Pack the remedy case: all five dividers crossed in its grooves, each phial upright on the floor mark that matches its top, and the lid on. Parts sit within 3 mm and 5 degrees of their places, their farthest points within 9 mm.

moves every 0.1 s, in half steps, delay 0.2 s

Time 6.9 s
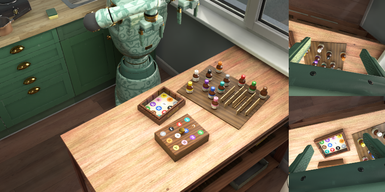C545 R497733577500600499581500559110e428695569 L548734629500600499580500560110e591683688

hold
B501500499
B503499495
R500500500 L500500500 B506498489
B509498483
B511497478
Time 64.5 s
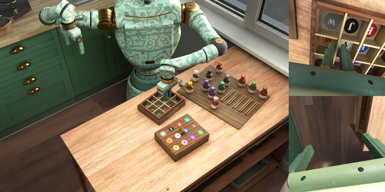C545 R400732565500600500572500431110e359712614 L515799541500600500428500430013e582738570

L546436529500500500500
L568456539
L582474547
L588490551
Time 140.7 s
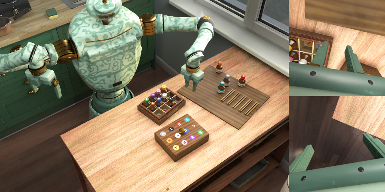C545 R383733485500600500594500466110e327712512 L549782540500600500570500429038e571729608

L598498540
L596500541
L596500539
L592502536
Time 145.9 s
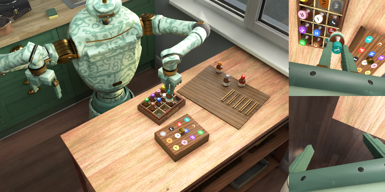C545 R383733485500600500594500466110e327712512 L514768518500600500570500428021e558718576

L478512487
L492508497
hold
hold
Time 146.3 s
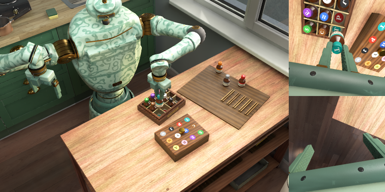C545 R383733485500600500594500466110e327712512 L504771513500600500570500428021e552719568

L500498500
L500500500
L498508501
L499520503
L499538503
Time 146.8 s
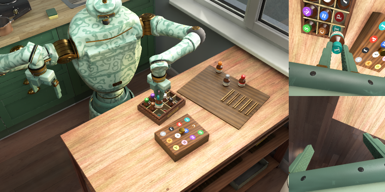C545 R383733485500600500594500466110e327712512 L504771513500600500570500428021e552719567

L501552502
L501550502
L501542502
L498538501
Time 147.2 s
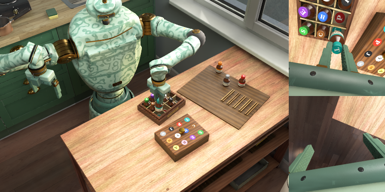C545 R383733485500600500594500466110e327712512 L503779513500600500570500428021e553724567

L498536501501500497500
L501530502
L501524502500500500500
L501518502
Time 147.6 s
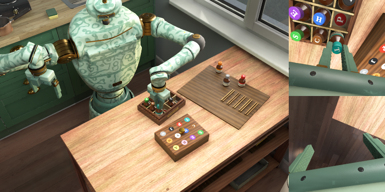C545 R383732485500600500594500466110e327712512 L503788513500600500570500428021e553730566

L498512501500500500510
L500504500
hold
hold
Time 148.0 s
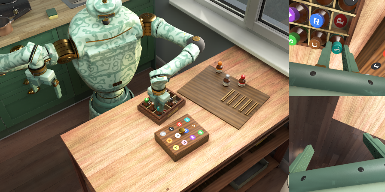C545 R383732485500600500594500466110e327712512 L503792513500600500570500428031e553733566

hold
hold
L498486501
L501472502
L507460506
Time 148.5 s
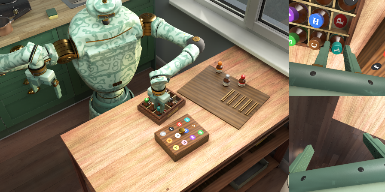C545 R383733485500600500594500466110e327712512 L503793513500600500570500428031e553733566

L518456512
L543462526
L567476542500500500507
L583488550
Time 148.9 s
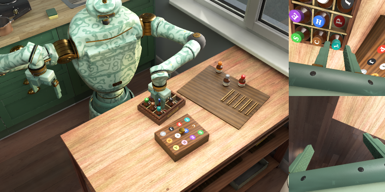C545 R383733485500600500594500466110e327712512 L505785514501600500570500428031e554728568

L591494554501500502500
L592498557
L592500557
L592500557
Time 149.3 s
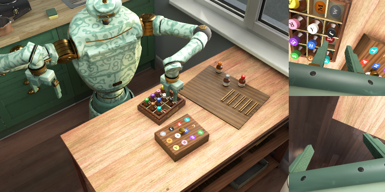C545 R383733485500600500594500466110e327712512 L522782524500600500570500428038e564727584

L592500557
L592498556
L592498556
L592500556
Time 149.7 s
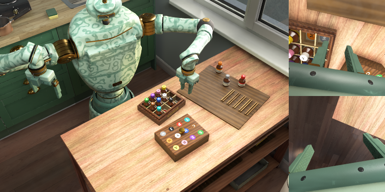C545 R383732485500600500594500466110e327712512 L543782536500600500570500428038e570729604

L594500557
L594500557
L592498556
L592498556
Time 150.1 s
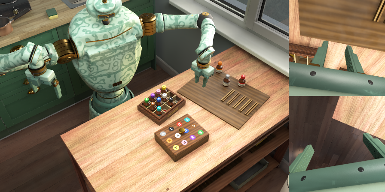C545 R383732485500600500594500466110e327712512 L563782548500600500570500428038e571730620

L592500556
L593500555
L588502553
L575506545
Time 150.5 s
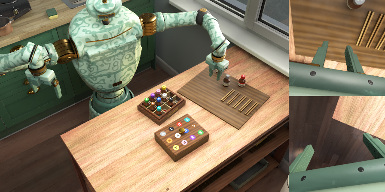C545 R383732485500600500594500466110e327712512 L583782560500600500570500428038e570731631

L557508535
L539512523
L522512513
L509506505
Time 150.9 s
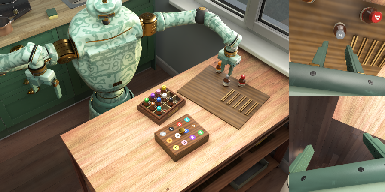C545 R383732485500600500594500466110e327712512 L600783569500600501570501428038e569731635

hold
hold
L498506501498500501500
L497516499
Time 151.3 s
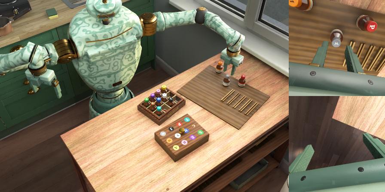C545 R383732485500600500594500466110e327712512 L603785571500600501570500428038e569732635

L497524499
L498526501
L498524501
L498520501
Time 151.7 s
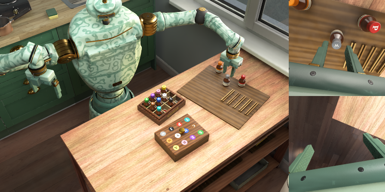C545 R383732485500600500594500466110e327712512 L603789571500600500570500428038e569732636

L498514501
L500508500500500500474
L500502500
hold
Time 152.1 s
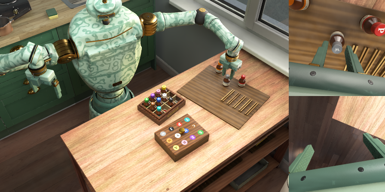C545 R383732485500600500594500466110e327712512 L602793571500600500570500428038e569733636

hold
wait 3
L500488500
L500472500
L498446501
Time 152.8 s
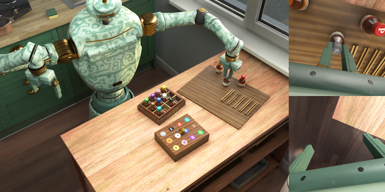C545 R383732485500600500594500466110e327712512 L602793571500600500570500428021e569733636

L496426500
L484418493498500501500
L465422484
L441440472
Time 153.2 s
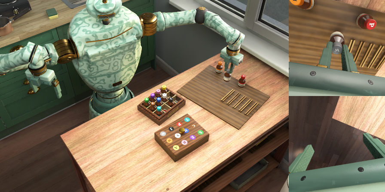C545 R383732485500600500594500466110e327712512 L602780571500600500570500428021e569731636

L420460461
L407480458
L402492456
L399498454501500502500e506490467
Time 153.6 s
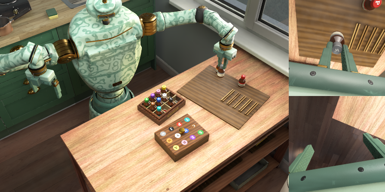C545 R383732485500600500594500466110e327712512 L588769564501600499570499428021e569729634

L399500454e506484461
L399500453e506486450
L397500453e505492444
L397500453
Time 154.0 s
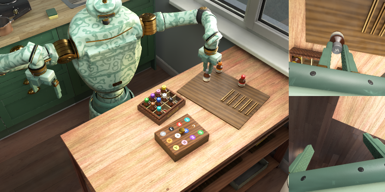C545 R383732485500600500594500466110e327712512 L567768555501600500570499428021e570727628

L401498454
L401500454
L405502457
L418506464500500500500
